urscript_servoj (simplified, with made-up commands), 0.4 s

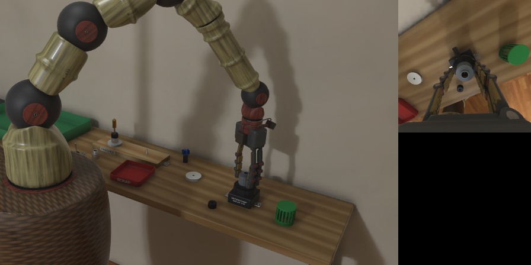R joints 20 34 19 90 0 37 166, 608 -211 90, -1 0 -100, -11 -99 0, 58. Torso joints 260. Camera -360 -995 792, 63 66 -41, 74 -67 5
servoj([0.3503, 0.5935, 0.3392, 1.5664, -0.0027, 0.6429, 2.8989])
rq_move(143)
set_torso([0.260])

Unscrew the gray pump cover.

servoj([0.3501, 0.5964, 0.3379, 1.5632, -0.0018, 0.6469, 2.8985])
rq_move(197)
